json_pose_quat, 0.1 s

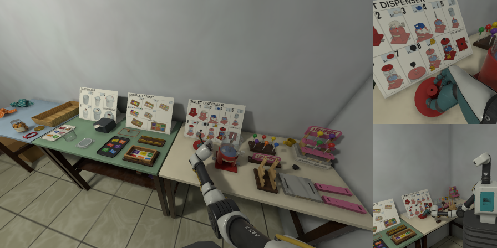R 678 -313 32, 70 19 -69, 26 -97 0, 28, tips 15 17 124, 15 76 125, 6 43 74, -10 40 66, -21 39 60. Base. Camera 91 -27 681, 78 -22 -59, -27 -96 1
{"arm": {"position": [0.678, -0.313, 0.032], "rotation": [0.052, -0.912, -0.120, -0.389], "gripper": 0.028, "thumb": [0.015, 0.017, 0.124], "index": [0.015, 0.076, 0.125], "middle": [0.006, 0.043, 0.074], "ring": [-0.010, 0.040, 0.066], "little": [-0.021, 0.039, 0.060]}, "base": [0.000, 0.000, 0.000]}

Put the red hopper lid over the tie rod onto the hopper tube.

{"arm": {"position": [0.681, -0.312, 0.025], "rotation": [0.052, -0.911, -0.119, -0.390], "gripper": 0.022, "thumb": [0.015, 0.020, 0.124], "index": [0.015, 0.071, 0.125], "ring": [-0.010, 0.040, 0.065]}}
